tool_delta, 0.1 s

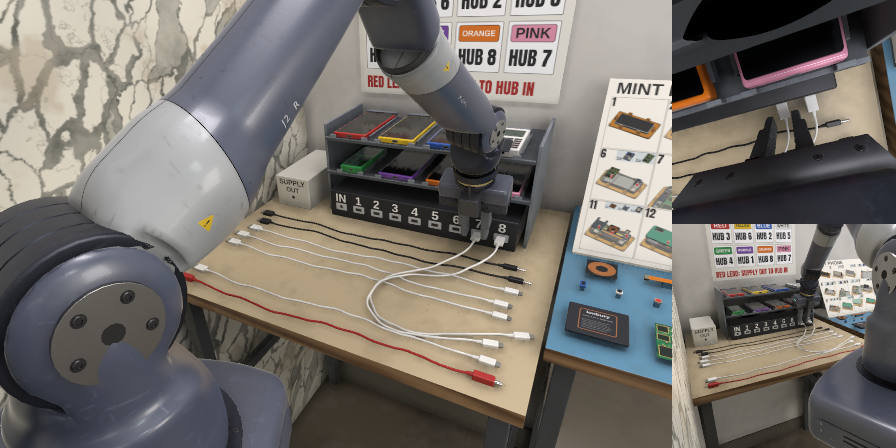R 225 422 702, 15 95 27, 88 0 -48, 24. Base. Camera 471, -3 49 87, 100 7 0

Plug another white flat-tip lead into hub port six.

R488493468504500489500
